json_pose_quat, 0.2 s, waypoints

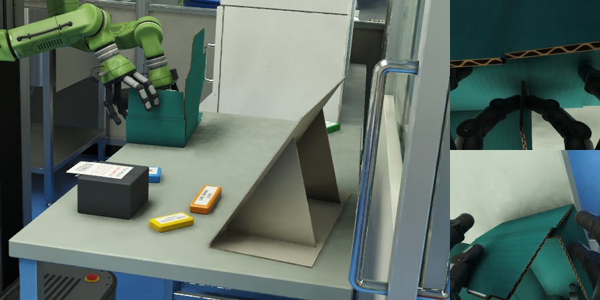R 365 -137 893, 50 -1 -87, -81 36 -47, 99, tips 18 -58 147, 18 58 147, -18 57 147, -18 -54 147. L 394 117 822, 33 -2 -94, 2 100 -1, 103, tips 19 60 146, 18 -59 145, -18 -8 142, -18 8 143. Base. Camera 933 -1877 1342, -18 94 -29, 98 20 6
{"right": {"position": [0.365, -0.137, 0.893], "rotation": [0.209, -0.546, 0.797, -0.151], "gripper": 0.099, "thumb": [0.018, -0.058, 0.147], "index": [0.018, 0.058, 0.147], "middle": [-0.018, 0.057, 0.147], "ring": [-0.018, -0.054, 0.147]}, "left": {"position": [0.394, 0.117, 0.822], "rotation": [0.169, 0.010, 0.986, -0.006], "gripper": 0.103, "thumb": [0.019, 0.060, 0.146], "index": [0.018, -0.059, 0.145], "middle": [-0.018, -0.008, 0.142], "ring": [-0.018, 0.008, 0.143]}, "base": [0.000, 0.000, 0.000]}

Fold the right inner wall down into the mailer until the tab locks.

{"right": {"position": [0.369, -0.136, 0.893], "rotation": [0.209, -0.546, 0.797, -0.152], "gripper": 0.100, "middle": [-0.018, 0.055, 0.147], "ring": [-0.018, -0.055, 0.147]}, "left": {"position": [0.390, 0.118, 0.810], "rotation": [0.165, 0.017, 0.986, -0.002], "gripper": 0.100, "thumb": [0.018, 0.057, 0.146], "index": [0.018, -0.058, 0.146], "middle": [-0.018, -0.001, 0.140], "ring": [-0.018, 0.002, 0.140]}}
